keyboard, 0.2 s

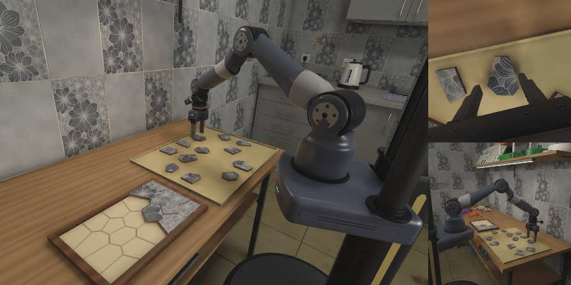R -43 439 1074, 1 100 0, 47 0 88, 66. Base. Camera 479, 3 41 91, 100 -8 0

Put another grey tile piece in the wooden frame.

> f4 w2 q2
